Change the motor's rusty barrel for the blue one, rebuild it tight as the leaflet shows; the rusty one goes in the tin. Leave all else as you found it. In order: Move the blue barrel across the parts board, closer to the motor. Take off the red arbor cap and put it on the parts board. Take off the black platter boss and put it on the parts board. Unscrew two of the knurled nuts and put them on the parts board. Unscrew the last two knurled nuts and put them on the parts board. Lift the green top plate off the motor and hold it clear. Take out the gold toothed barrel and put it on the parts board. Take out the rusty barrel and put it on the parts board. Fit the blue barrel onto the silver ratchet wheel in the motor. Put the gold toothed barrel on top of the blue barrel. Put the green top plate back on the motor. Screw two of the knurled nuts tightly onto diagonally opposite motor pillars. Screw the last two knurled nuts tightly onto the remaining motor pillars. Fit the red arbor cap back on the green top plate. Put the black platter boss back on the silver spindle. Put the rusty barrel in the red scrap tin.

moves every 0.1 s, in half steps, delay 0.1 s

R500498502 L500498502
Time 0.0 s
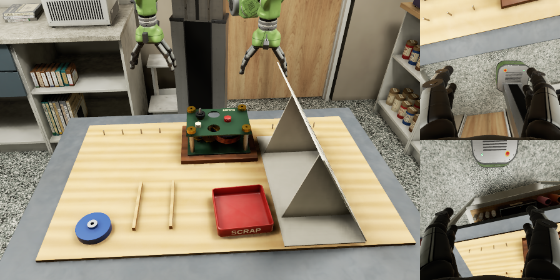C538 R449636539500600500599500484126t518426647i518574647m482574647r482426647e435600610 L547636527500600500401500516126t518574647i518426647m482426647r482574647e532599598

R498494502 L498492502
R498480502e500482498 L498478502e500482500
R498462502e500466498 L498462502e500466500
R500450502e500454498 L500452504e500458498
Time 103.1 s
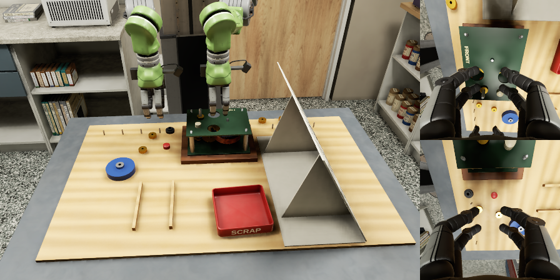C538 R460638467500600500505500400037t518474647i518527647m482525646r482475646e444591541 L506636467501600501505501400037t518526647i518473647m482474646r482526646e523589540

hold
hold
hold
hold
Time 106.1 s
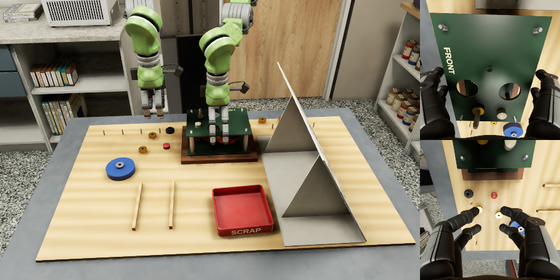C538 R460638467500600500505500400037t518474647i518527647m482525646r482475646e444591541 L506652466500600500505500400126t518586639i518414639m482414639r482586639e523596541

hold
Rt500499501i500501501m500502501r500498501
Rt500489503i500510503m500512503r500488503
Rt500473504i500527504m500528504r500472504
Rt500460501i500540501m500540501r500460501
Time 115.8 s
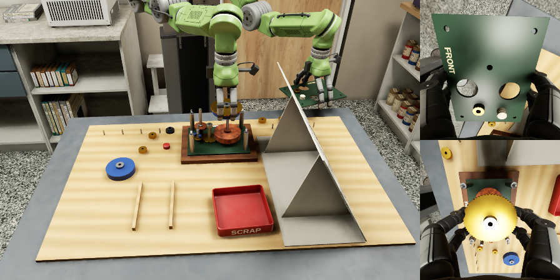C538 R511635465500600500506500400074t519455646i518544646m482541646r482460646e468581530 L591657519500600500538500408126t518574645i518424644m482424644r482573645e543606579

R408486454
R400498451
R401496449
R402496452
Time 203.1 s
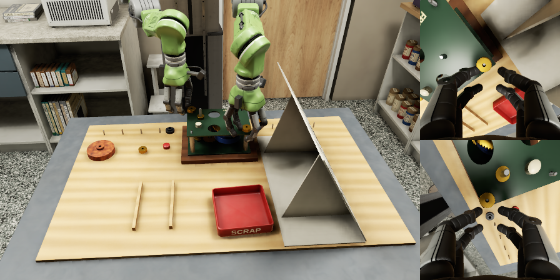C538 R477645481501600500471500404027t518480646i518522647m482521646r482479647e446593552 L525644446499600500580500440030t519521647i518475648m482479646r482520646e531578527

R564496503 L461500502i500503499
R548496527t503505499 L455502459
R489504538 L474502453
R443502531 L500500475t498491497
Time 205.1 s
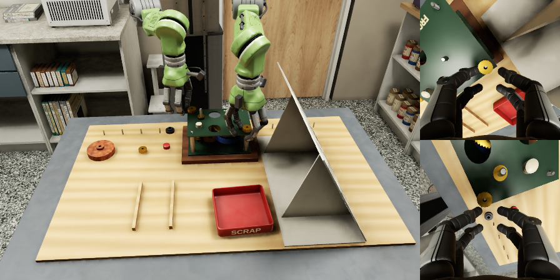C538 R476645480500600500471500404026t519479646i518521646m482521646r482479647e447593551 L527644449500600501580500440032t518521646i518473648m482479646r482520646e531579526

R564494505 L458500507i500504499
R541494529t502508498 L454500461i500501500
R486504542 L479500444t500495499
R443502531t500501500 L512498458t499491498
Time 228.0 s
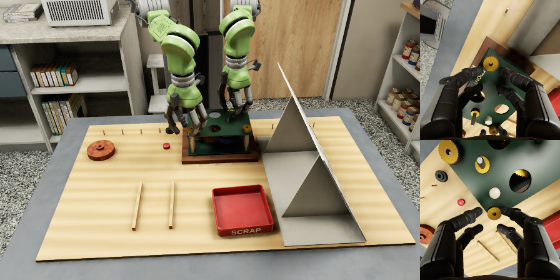C538 R483644448500600500586500449032t518480646i518527648m482520646r482479647e456582520 L520644475500600501554501416026t519522647i518480647m482479646r482521646e529590551

R550494513 L540498550
R551494553 L505496554i500512498
R519496561 L462496525
R479496542 L441498486i500502500
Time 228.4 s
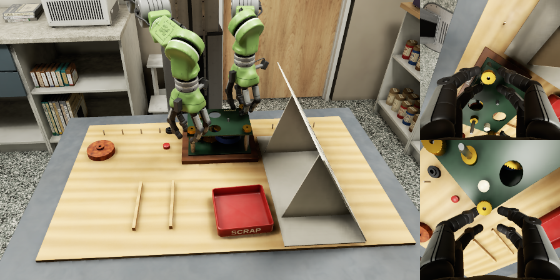C538 R488644447499600501586501448033t518473648i518521647m482520646r482479647e459581519 L525644481500600500555500416027t519521647i518478647m482479646r482521646e531592558

R449502493 L462500455
R447504452 L496502450t498491498i500499500
R482502443 L536500481t499494498
R521500465 L557500520t500499500
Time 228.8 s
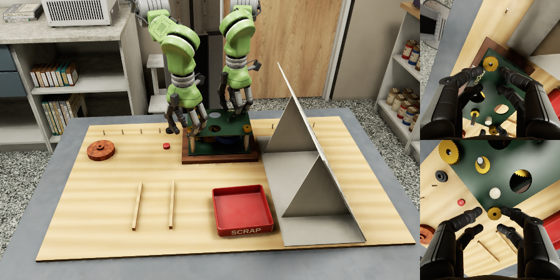C538 R483644448500600500586500449032t518479647i518527648m482520646r482479647e456582521 L520644475500600501555501416026t519522647i518480647m482479646r482521646e529590551

R550494513 L540498550
R551492553 L507496555i500512498
R517496561 L464498526
R479498542 L441500486i500502500
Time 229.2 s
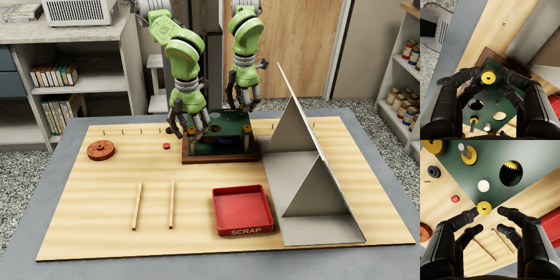C538 R488644447499600501586501448032t518473648i518521647m482520646r482479647e459580519 L525644481500600500555500416027t519520647i518478647m482479646r482521646e531591558

R449502493 L461500455
R447504450 L494502449t498491498i500499500
R482502443 L536500481t499495498
R521500465 L557500520t500499499
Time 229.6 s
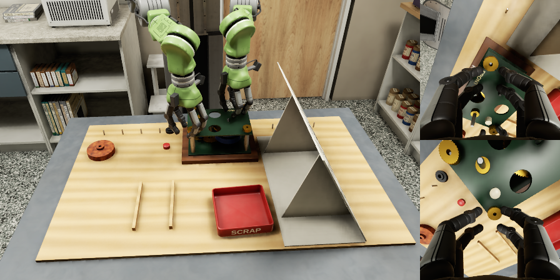C538 R483644448500600500586500449032t518479647i518527648m482520646r482479647e456582520 L520644475500600501555501416025t519521647i518480647m482479646r482521646e529589551

R550494513 L540498550t500501500e515518543
R553492554 L505496554i500511498e501518540
R519496561e498528544 L464496526i500508498
R479498542 L443498489i500502500
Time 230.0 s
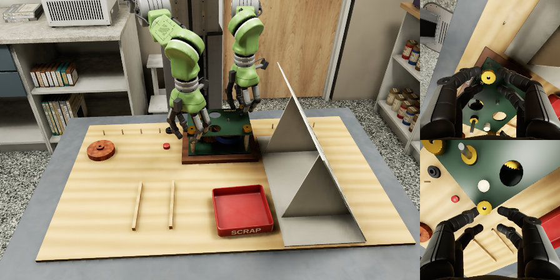C538 R488644447499600501586501448033t518473648i518521647m482520646r482479647e459580519 L525644481500600500555500416027t518521646i518478647m482479646r482521646e531592558

R449504493 L462502468t500496499
R447502452 L493502470t499490498
R475500455 L515500488t500492498
R508500482 L520498509t500497499
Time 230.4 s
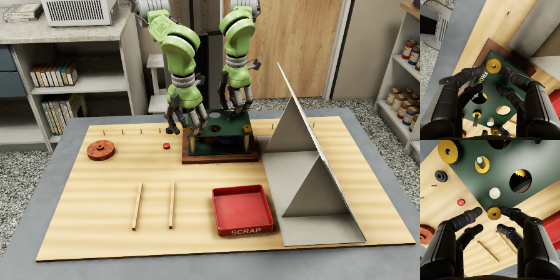C538 R483644448500600500586500449032t518479647i518527648m482520646r482479647e456582521 L520644477500600501554500416027t518522647i518479647m482479646r482521646e529591553

R526496511 L516496516t500501500
R521492524
R510496520
R502500507
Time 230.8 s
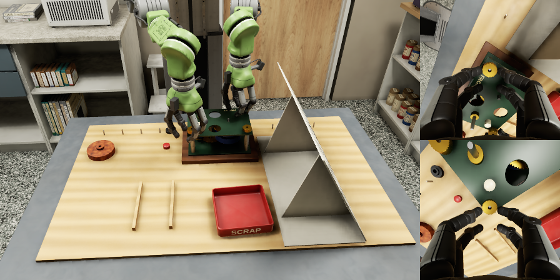C538 R485644447500600501586500448026t518479646i518521647m482520646r482479647e457581520 L522644478500600500554500416025t518520646i518479647m482479646r482521646e530592555

hold
R498500499
hold
hold
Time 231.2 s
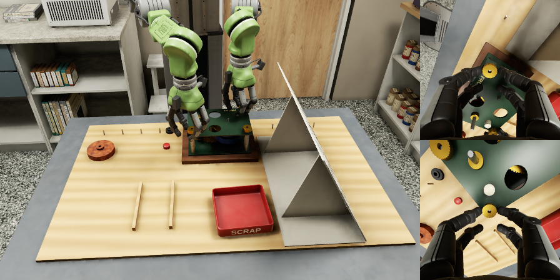C538 R485644448500600501586500448026t518479647i518521647m482520646r482479647e458581520 L523644478500600501554501416026t518521646i518479647m482479646r482521646e530592554

hold
hold
hold
hold
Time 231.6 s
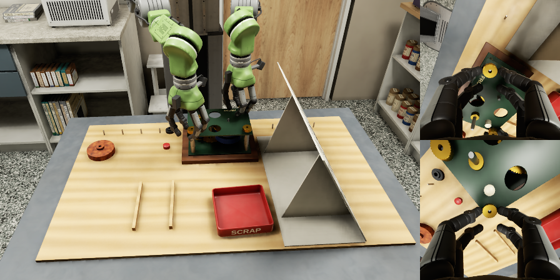C538 R485644448500600501586500448026t518479647i518521647m482520646r482479647e458581520 L523644478500600500554500416026t518521646i518479647m482479646r482521646e530592554

hold
R491498489 L487498487
R486498474 L483498475
R495498473 L516498491
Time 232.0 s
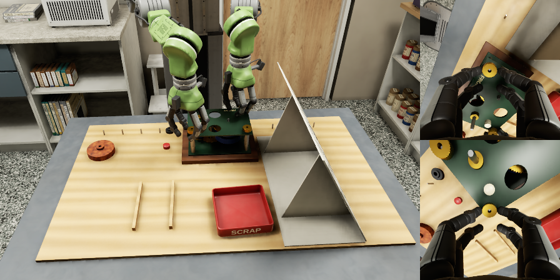C538 R485644447500600501586500448026t518479647i518521647m482520646r482479647e458581519 L522644477500600501554501416026t518521646i518479647m482479646r482521646e530591553

R513500487 L551500518
R535498522 L540500543
R543496555 L502498549i500510497
R517498563 L461498522i500506498
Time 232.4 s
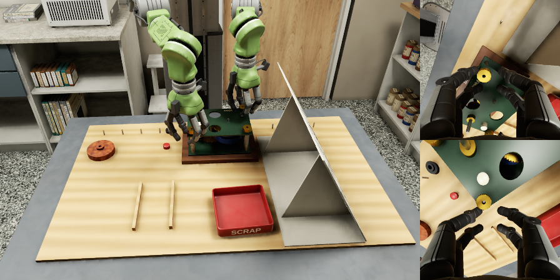C538 R486644444500600501586501448028t518477647i518521647m482520646r482479647e459579517 L526644479500600501555500416030t518521646i518475648m482479646r482521646e532592556

R481496544t501508498 L443498487i500501500
R453500496 L464500458
R450502453 L497502453t499491498
R483504445 L538500481t500495499
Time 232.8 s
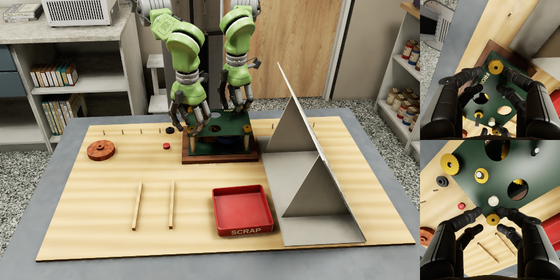C538 R485644452500600500586500449026t518479646i518521647m482520646r482479647e457583523 L520644478500600500554500416029t518525647i518479646m482479646r482521646e529591553

R519502462t500499500 L557500520t500499500
R547496510 L540500550
R551492554 L503496552i500512497
R519496563t500501500 L462496525i500507498
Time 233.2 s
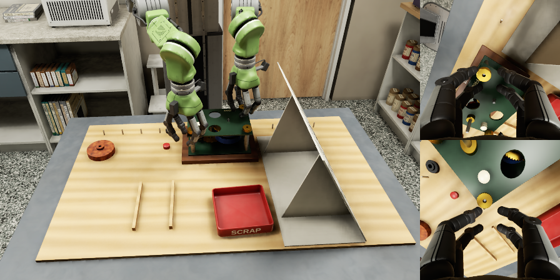C538 R486645444500600501586501448027t518478646i518521647m482520646r482479647e459579517 L526645478500600501555501416030t518520646i518474648m482479646r482521646e532592556

R481496544t501508499 L441498486i500502499
R449500493 L462500457i500499500
R447504452t500501500 L497502453t499490498i500499501
R482502443 L537502479
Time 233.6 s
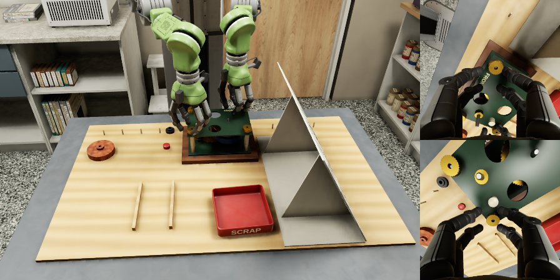C538 R487643453500600500586500449026t518479647i518521647m482520646r482479647e457582523 L520644480500600500555500416031t519528648i518480646m482479646r482521646e529591553

R521502465 L557500518t500499500
R549494512 L540498550
R551492554 L505498554i500512497
R519496561 L462498525t500501500i500507498
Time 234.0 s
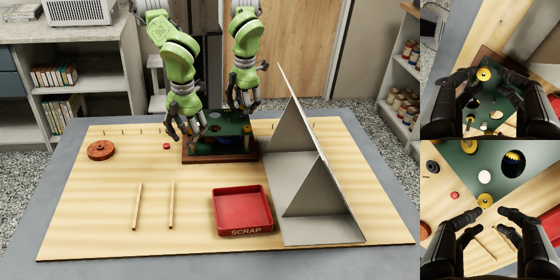C538 R486645444500600501586501448027t518479647i518521647m482520646r482479647e459578517 L526644478500600501555501416030t518520646i518474648m482479646r482521646e532591556

R481498542e482524534 L441498486i500502499
R449502493e479512499 L462500457i500499500e485492470
R447504452 L496502450t499490498
R482500443 L537500479
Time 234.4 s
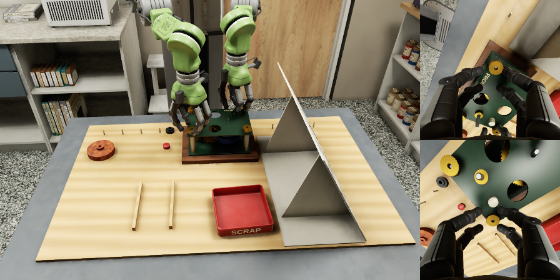C538 R485644452500600500586500449026t518479647i518521647m482520646r482479647e457583523 L520644478500600500554500416029t519525647i518480646m482479646r482521646e529591554

R521500465 L557498520t500499500
R550494513 L540498550
R553492554 L507496555i500512498
R519496561 L464496526
